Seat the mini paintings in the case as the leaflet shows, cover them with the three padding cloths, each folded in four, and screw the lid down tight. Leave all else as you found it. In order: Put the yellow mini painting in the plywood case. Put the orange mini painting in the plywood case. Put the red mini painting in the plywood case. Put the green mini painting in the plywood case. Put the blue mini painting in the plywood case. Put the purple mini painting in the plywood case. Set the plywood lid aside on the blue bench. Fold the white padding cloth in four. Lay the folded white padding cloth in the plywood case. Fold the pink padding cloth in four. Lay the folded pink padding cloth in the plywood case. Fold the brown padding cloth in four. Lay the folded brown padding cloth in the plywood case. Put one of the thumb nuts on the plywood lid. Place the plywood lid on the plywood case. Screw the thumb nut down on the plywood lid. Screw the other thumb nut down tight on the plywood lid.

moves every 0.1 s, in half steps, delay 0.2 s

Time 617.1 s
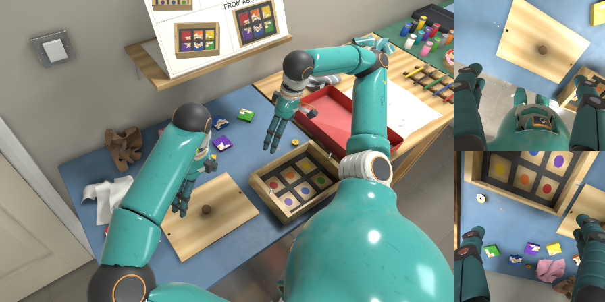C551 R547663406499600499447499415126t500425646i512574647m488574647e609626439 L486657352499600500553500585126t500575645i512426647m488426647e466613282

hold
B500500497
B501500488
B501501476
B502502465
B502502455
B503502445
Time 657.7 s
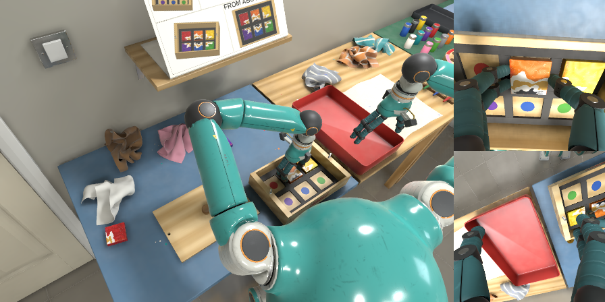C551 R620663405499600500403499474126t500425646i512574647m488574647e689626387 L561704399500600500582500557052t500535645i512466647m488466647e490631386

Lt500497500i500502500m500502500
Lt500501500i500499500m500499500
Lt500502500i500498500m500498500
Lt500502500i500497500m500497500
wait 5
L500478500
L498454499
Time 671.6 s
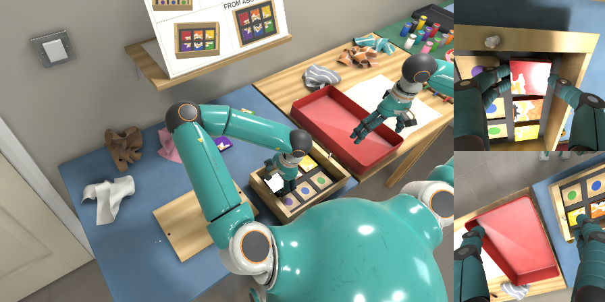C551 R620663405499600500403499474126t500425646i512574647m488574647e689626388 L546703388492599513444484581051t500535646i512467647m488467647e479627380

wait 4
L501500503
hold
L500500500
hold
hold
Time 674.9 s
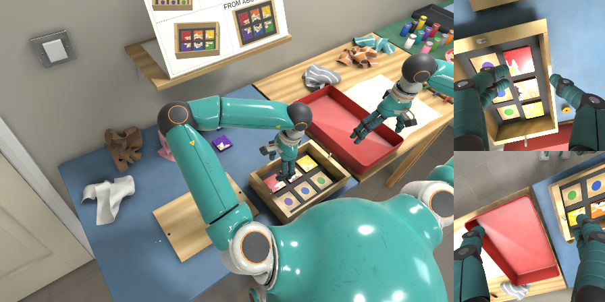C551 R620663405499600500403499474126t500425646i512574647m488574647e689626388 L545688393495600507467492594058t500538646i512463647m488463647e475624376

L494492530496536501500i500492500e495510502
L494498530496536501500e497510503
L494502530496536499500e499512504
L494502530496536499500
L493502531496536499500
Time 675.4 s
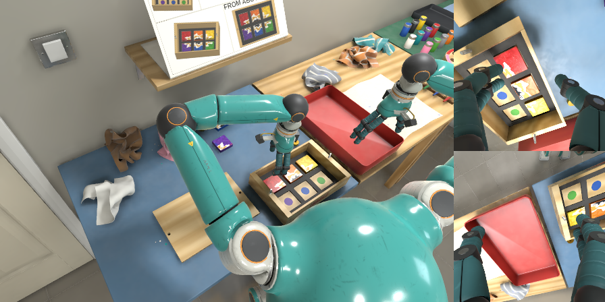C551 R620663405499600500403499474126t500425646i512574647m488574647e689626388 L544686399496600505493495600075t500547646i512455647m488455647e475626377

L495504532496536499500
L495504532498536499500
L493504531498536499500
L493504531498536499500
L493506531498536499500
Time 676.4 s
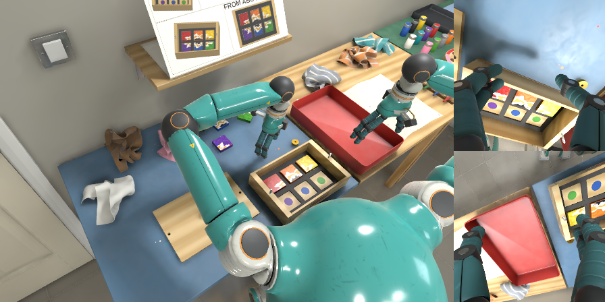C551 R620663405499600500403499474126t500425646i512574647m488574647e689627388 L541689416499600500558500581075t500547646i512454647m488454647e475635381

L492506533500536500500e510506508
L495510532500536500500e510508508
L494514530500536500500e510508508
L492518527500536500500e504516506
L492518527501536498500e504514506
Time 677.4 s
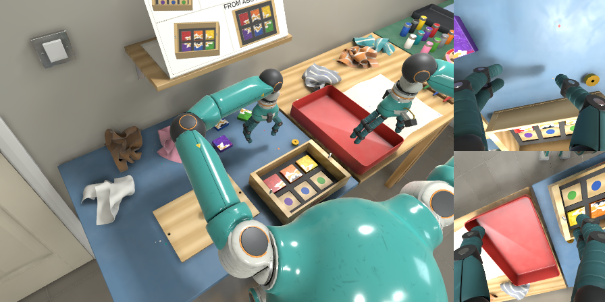C551 R620663405499600500403499474126t500425646i512574647m488574647e689627388 L536696433500600500597500525075t500547646i512454647m488454647e480642385

L488518545500536500500
L486514557502534501500
L482510568502534501500
L479508575503530499500
L478506577503526499500
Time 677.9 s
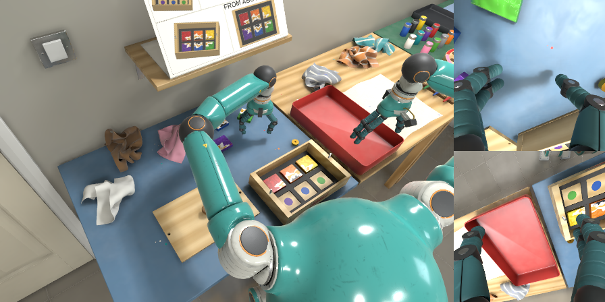C551 R620663405499600500403499475126t500425646i512574647m488574647e689626388 L533701445500600499600500491075t500547646i512454647m488454647e486647389

L482504568502520501500
L485502558502516501500
L488500545502512501500
L491500531
L495498519502504501500e596508501
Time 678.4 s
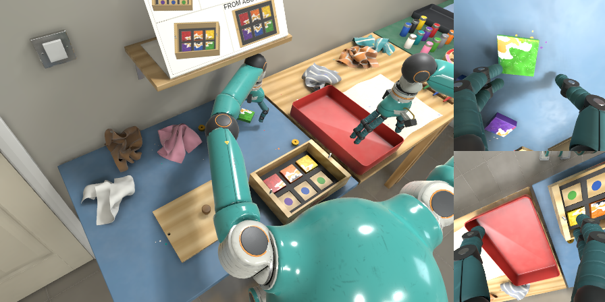C551 R620663405499600500403499474126t500425646i512574647m488574647e689626388 L528703464501600499595499468075t500547646i512454647m488454647e504650394

L498500510e575504498
Le530502498
L497498501501500503500
hold
hold
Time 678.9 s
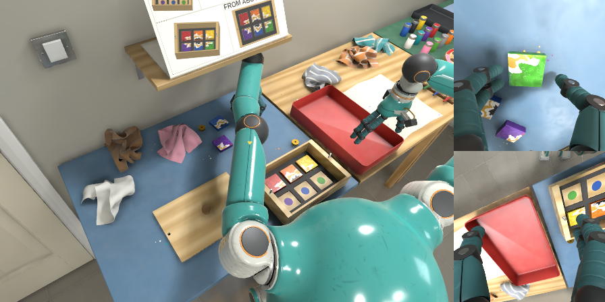C551 R621663405499600500403499474126t500425646i512574647m488574647e689626388 L526703469501600500594499465075t500547646i512454647m488454647e522651394

L501504504503500499500e471506502
L499508504
L497512503505500498500
L499512504508502496500
L497512503505502498500
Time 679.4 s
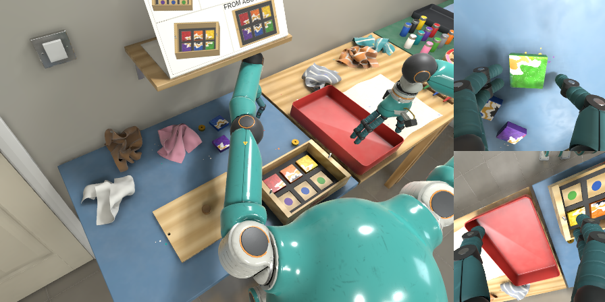C551 R620663405499600500403499474126t500425646i512574647m488574647e689627388 L526703469500600501593500464075t500547646i512454647m488454647e518652395

L499508502503500497500
L502506501503500499500
hold
hold
Lt500498500i500502500m500502500
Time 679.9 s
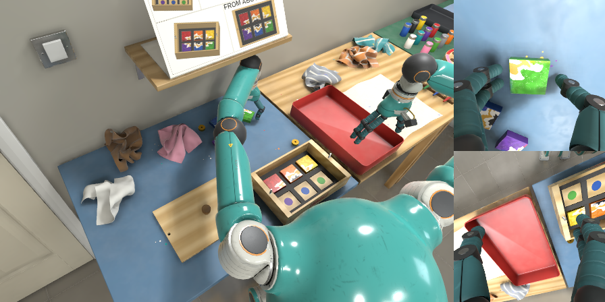C551 R621663405499600500403499474126t500425646i512574647m488574647e689627388 L526706470502600505593500464075t500547646i512454647m488454647e507655395

Lt500495500i500505500m500505500
hold
Lt500495500i500505500m500505500
Lt500495500i500505500m500505500
Lt500495500i500505500m500505500
Lt500495500i500505500m500505500
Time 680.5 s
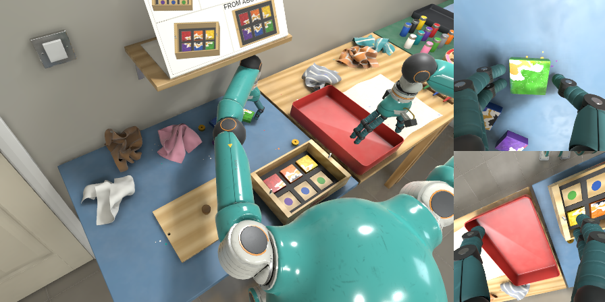C551 R620663405499600500403499474126t500425646i512574647m488574647e689627388 L526706470502600506593500464065t500541646i512459647m488459647e507655395

Lt500495500i500505500m500505500
Lt500495500i500505500m500505500
Lt500499500i500505500m500505500
Lt500498500i500502500m500502500
Lt500493499i500504499m500504499
Lt500489498i500506499m500506499
Lt500488498i500507499m500507499
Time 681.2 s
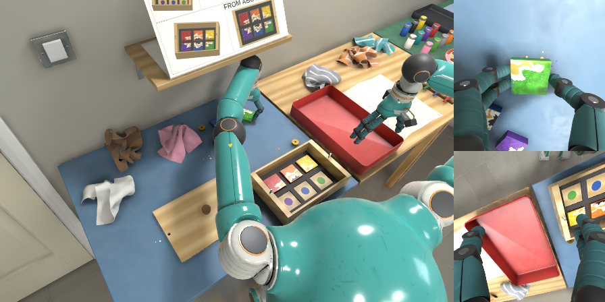C551 R620663405499600500403499474126t500425646i512574647m488574647e689627388 L526706470502600506593500463052t500536646i512466647m488466647e507655395

Li500508499m500508499
Lt500489498
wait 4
L503490486
L508482471501496498500
L516482457501492498500
L525488443498490499500
L531492437498486499500
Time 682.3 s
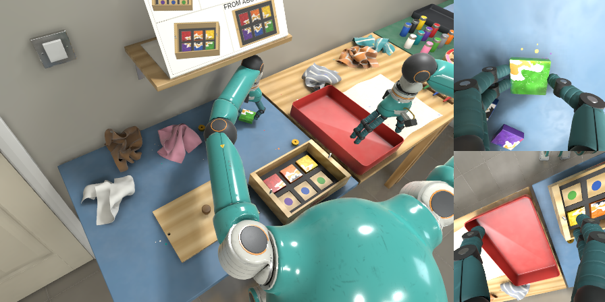C551 R620663405499600500403499474126t500425646i512574647m488574647e689627388 L527704466502600506594500465051t500534646i512466647m488466647e501654394

L536494436499484497500
L538494435499484497500
L540490438499482497500
L541480440499480497500
L539472444499478497500
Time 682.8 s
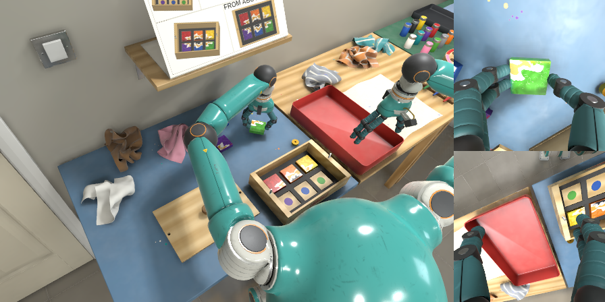C551 R620663405499600500403499474126t500425646i512574647m488574647e689627388 L537701449502600507598499479051t500534646i512466647m488466647e487655390

L540464449499476497500
L539460450499474496500
L539460452500474494500
L539462450500474494500
L542468449499474496500
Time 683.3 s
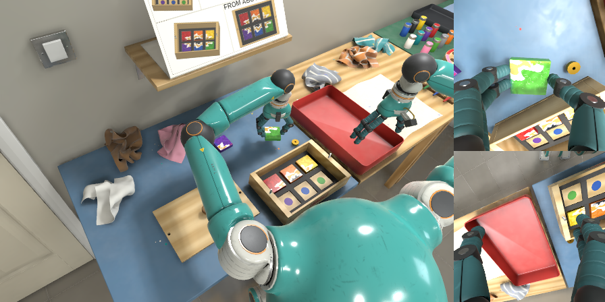C551 R621663405499600500403499474126t500425646i512574647m488574647e689627388 L548692434504600508600496501051t500534646i512466647m488466647e485652389

L545476446499474496500
L547486447500476494500
L549492446500478494500
L552496444499480496500
L551498446501480496500
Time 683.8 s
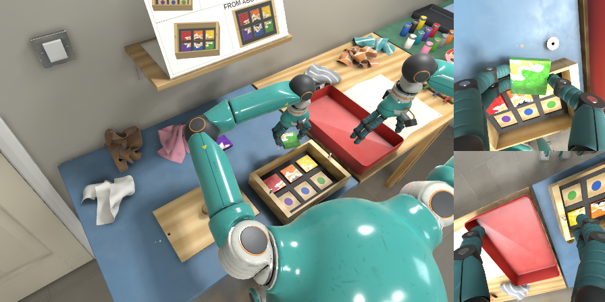C551 R620663405499600500403499474126t500425646i512574647m488574647e689627388 L560686419507599511596490525051t500534646i512466647m488466647e488648390

L551498446502482494500
L551496446500482494500
L553498447500482494500
L551500448500482494500
L542512454499482496500
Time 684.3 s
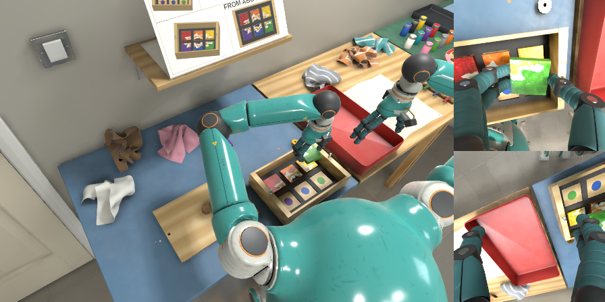C551 R620663405499600500403499474126t500425646i512574647m488574647e689627388 L575685404510599513589485542051t500534646i512466647m488466647e496646392

L533528461499484496500
L520538473499490497500
L510544484499494497500
L505540493
L504532495
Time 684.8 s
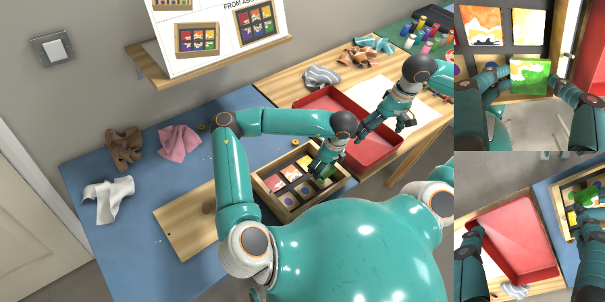C551 R621663405499600500403499474126t500425646i512574647m488574647e689627388 L584692394511598515582482554051t500534646i512466647m488466647e505647394

L501518496500500500500
hold
hold
hold
L504502501500498500500
L505508504
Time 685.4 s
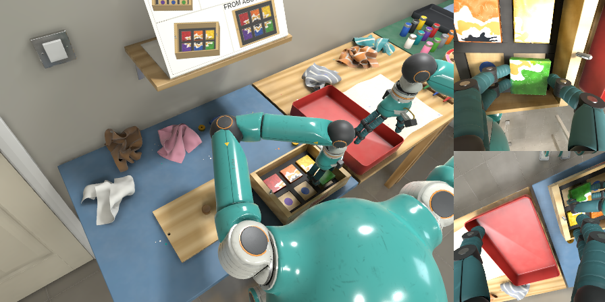C551 R620663405499600500403499474126t500425646i512574647m488574647e689627388 L585697393512598515582482555051t500534646i512466647m488466647e505652394

L503510503499500502500
L503510503499500502500
L504510501
L504510501
L502510501
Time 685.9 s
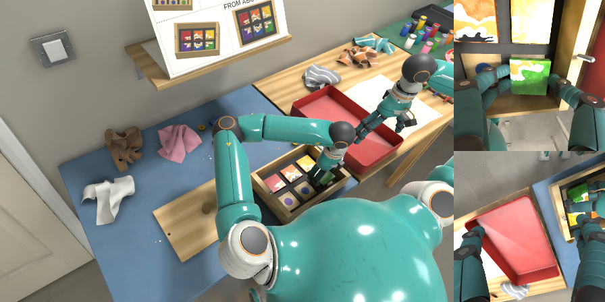C551 R620663405499600500403499474126t500425646i512574647m488574647e689627388 L586700394511598515581483555051t500534646i512466647m488466647e506652394

L500512500500498500500
L500512500
L500510500
L500510500
L500508500
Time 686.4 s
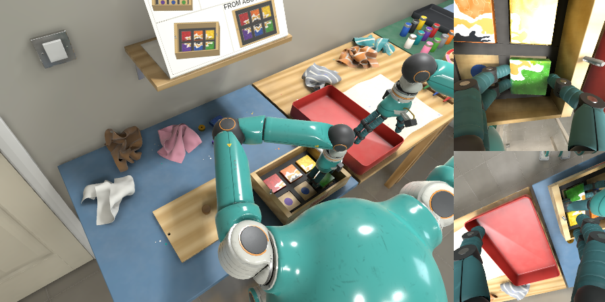C551 R620663405499600500403499474126t500425646i512574647m488574647e689627388 L586703394511598515581483556051t500534646i512466647m488466647e506654395

L500500500
hold
hold
hold
hold
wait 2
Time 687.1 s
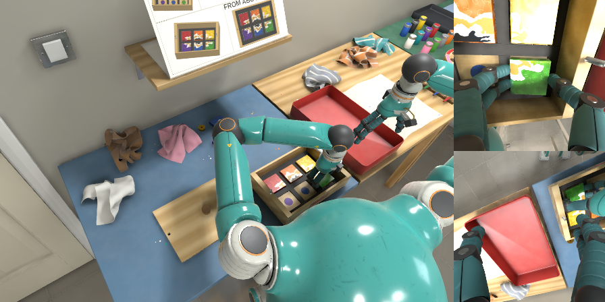C551 R620663405499600500403499474126t500425646i512574647m488574647e689627388 L586703394511598515581483556051t500534646i512466647m488466647e506655395

L500500500500502500500
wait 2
Lt500492499i500506499m500506499
Lt500497500i500502500m500502500
Lt500501500i500499500m500499500
Lt500502500i500498500m500498500
Lt500503500i500497500m500497500
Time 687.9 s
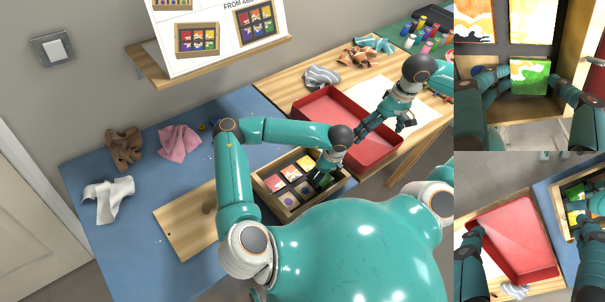C551 R620663405499600500403499474126t500425646i512574647m488574647e689627388 L586703394511598515581483555052t500535646i512466647m488466647e506655395

hold
L502500501
Lm500497500
hold
Lt500503499
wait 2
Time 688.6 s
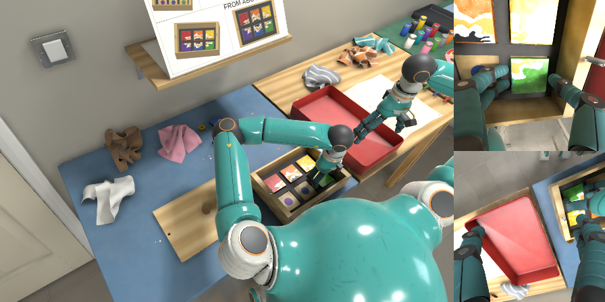C551 R620663405499600500403499474126t500425646i512574647m488574647e689627388 L586703394511598515581483555057t500536645i512463647m488463646e506655395

L498496499t500504500
L495490496496500501500
L488490491493500502500m500500501
L483496488493500502500t500499501m500501500
L481500487493500502500
L484500486493500502500
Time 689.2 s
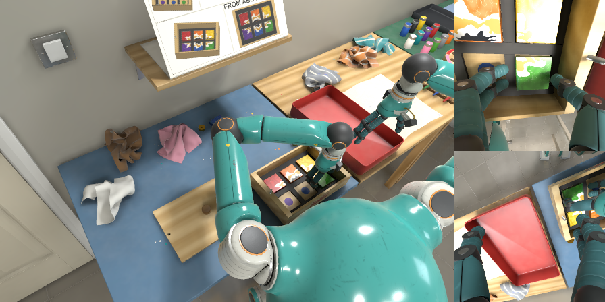C551 R621663405499600500403499474126t500425646i512574647m488574647e689627388 L584701393510599512582485556061t500540645i512463647m488462647e505654394

L486500486t500499500
L488500487497500501500
L489500490497500501500
L492500493
L496500494
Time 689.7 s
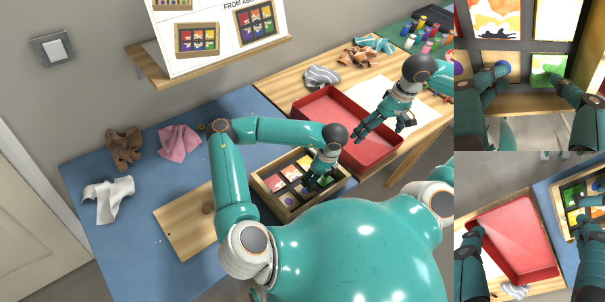C551 R620663405499600500403499474126t500425646i512574647m488574647e689627388 L580701389509599507582488556058t500538646i512463647m488463647e502655394

L499500497
hold
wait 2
L500502500498500499500
L500504500
L500506500
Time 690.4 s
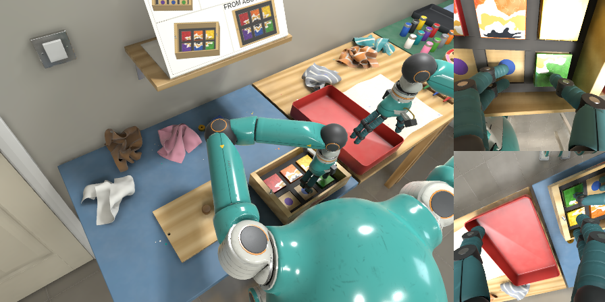C551 R620663405499600500403499475126t500425646i512574647m488574647e689627388 L579701388509599507582488556058t500538646i512463647m488463647e501655394

L500508500
L500508500
L502506501
L500500500
hold
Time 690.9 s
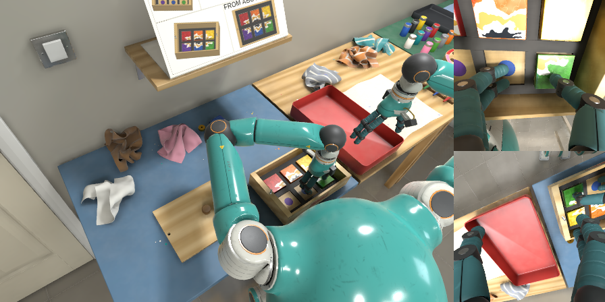C551 R620663405499600500403499474126t500425646i512574647m488574647e689627388 L579703388510599506582489557058t500538646i512463647m488463647e501656394

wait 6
L499502502
L499502504
L499502504
L499500504
L499500504
hold
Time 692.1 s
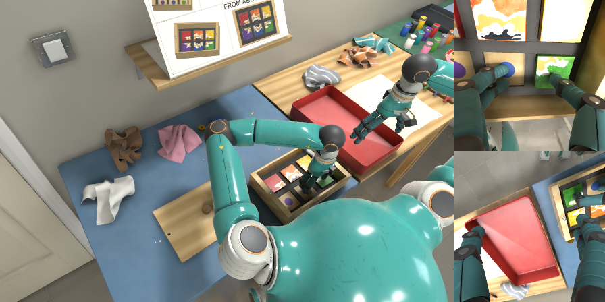C551 R620663405499600500403499474126t500425646i512574647m488574647e689627388 L579703388510599506582489556058t500538646i512463647m488463647e501656394

L499502502
hold
L499500502
L497500501
hold
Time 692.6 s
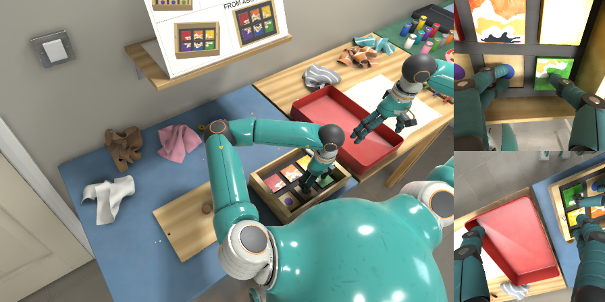C551 R620663405499600500403499474126t500425646i512574647m488574647e689627388 L579703389510599506582489557058t500538646i512463647m488463647e500656394

L500500500
hold
hold
L498478499499498504500
L494456500495494507500
L486446503493486508500
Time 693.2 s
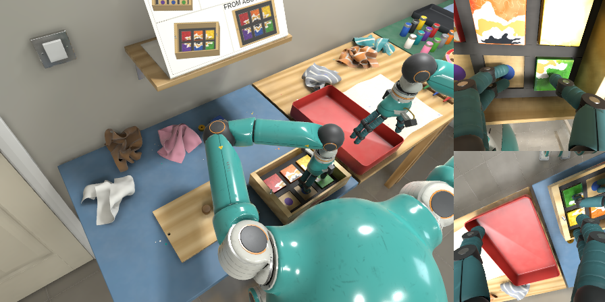C551 R620663405499600500403499474126t500425646i512574647m488574647e689627388 L579703389509599506582489557058t500538646i512463647m488463647e500656394

L480448508493476508500
L481456510494468506500
L484468509496468505500e491462495
L491484507499480504500e496470494
L497494503
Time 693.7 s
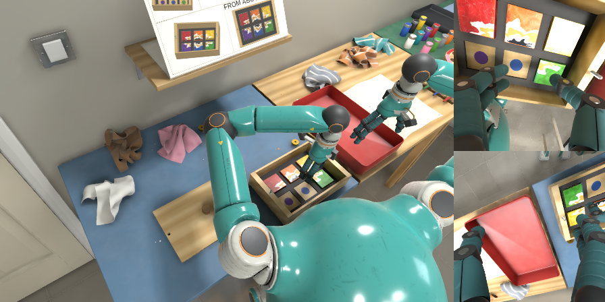C551 R620663405499600500403499474126t500425646i512574647m488574647e689627388 L574689391502600501569498573058t500538646i512463647m488463647e500647393

hold
hold
L494494506500484500500t500504500i500496500m500496500
L485486512497468501500t500509500i500491500m500491500
L482486515497464501500
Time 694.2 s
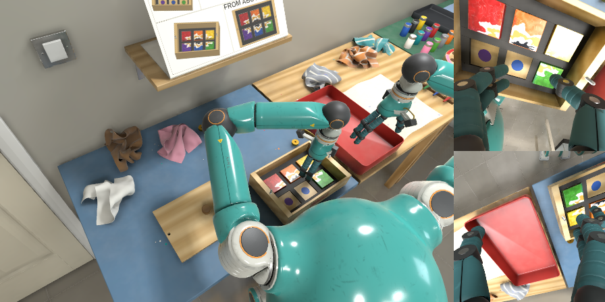C551 R620663405499600500403499474126t500425646i512574647m488574647e689627388 L573688391501600501563498577058t500538646i512463647m488463647e500644392

L482490515499464502500
L482494515499464502500
L481498517499464502500
L478500520500464500500
L478502520500464500500
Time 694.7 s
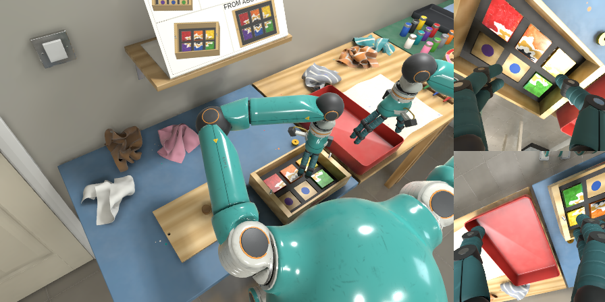C551 R620663405499600500403499474126t500425646i512574647m488574647e689627388 L568685395500600500533500594075t500547646i512454647m488454647e496641391

L477502522500464500500
L477502522500464500500
L477504523499464502500
L476504525499464502500
L478504526500464500500
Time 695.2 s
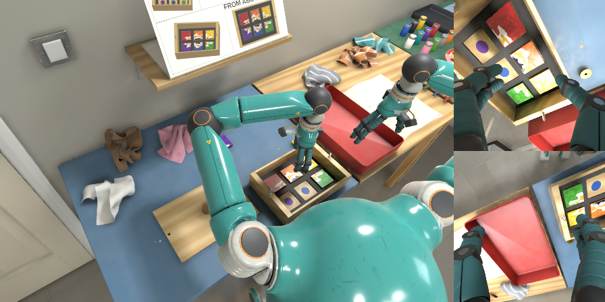C551 R620663405499600500403499474126t500425646i512574647m488574647e689627388 L562685401500600500498500600076t500547646i512454647m488454647e490640389

L476504525502466501500
L476504525502466501500
L476504525500464500500
L475506527500464500500
L475506527500464500500
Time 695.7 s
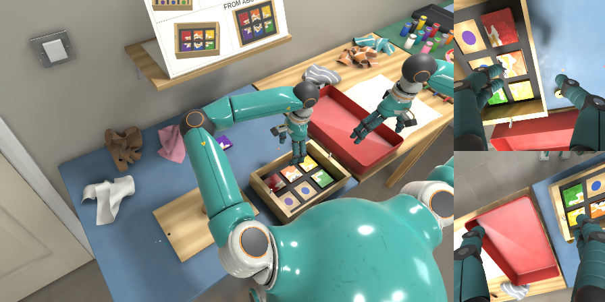C551 R620663405499600500403499474126t500425646i512574647m488574647e689627388 L555687408500600500465500594076t500547646i512454647m488454647e486640387

L475506527500464500500
L476506525500464500500
L476506525500464500500
L474506525500464500500
L474506525499464502500
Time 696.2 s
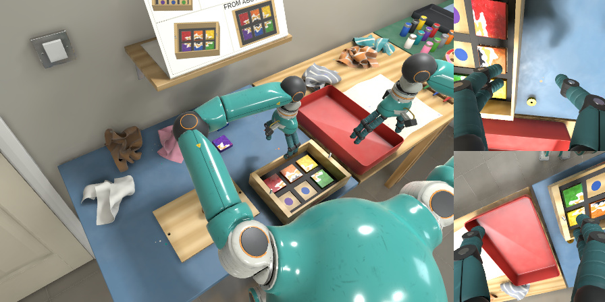C551 R620663405499600500403499474126t500425646i512574647m488574647e689627388 L548688416500600500435500576076t500547646i512454647m488454647e481641386

L477508523501464503500
L479510522502464501500
L480512520500466500500
L480514520500464500500
L480516520500464500500
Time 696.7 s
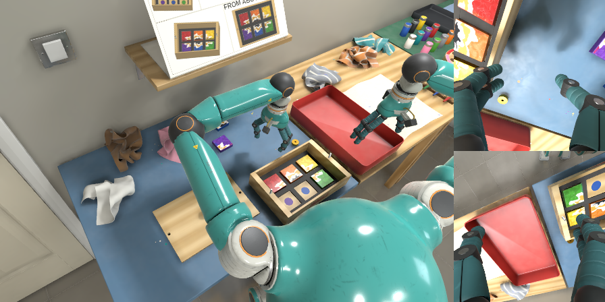C551 R620663405499600500403499474126t500425646i512574647m488574647e689627388 L542690422500600500413500549076t500547646i512454647m488454647e479642385

L480518520500464500500e491498495
L480518520500464500500e491500495
L480516520502464501500
L477518522502464501500
L474516525500464500500
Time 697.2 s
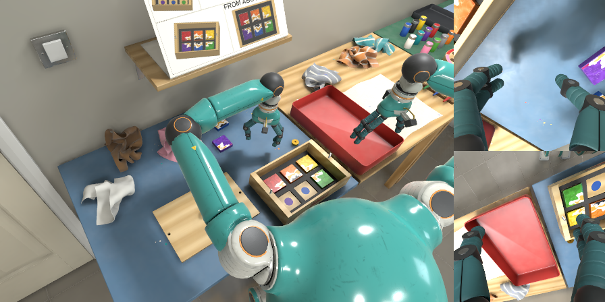C551 R621663405499600500403499474126t500425646i512574647m488574647e689627388 L536695428500600500401500516076t500547646i512454647m488454647e477643384

L472518524500466500500
L471516528500466500500
L468514531500464500500
L464510536500464500500
L458508540500464500500
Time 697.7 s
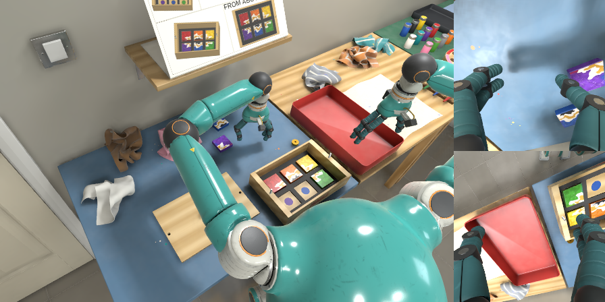C551 R620663405499600500403499474126t500425646i512574647m488574647e688627388 L528700435500600500402500481076t500547646i512454647m488454647e475645383

L447508547499466502500
L439506552501466503500
L436504553502470501500
L437504552500474500500
L443504545500478500500
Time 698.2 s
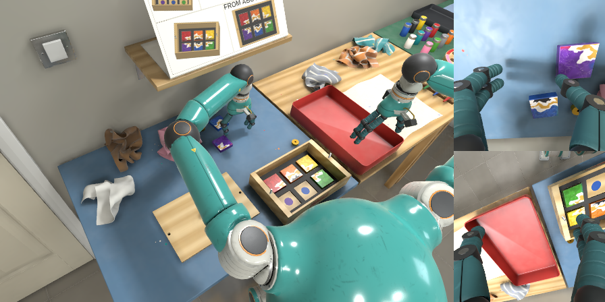C551 R620663405499600500403499474126t500425646i512574647m488574647e688627388 L514702447500600500413500450076t500547646i512454647m488454647e475647384

L452502540502484501500
L461502533502488501500
L470500525501490503500
L483500513501494503500
hold
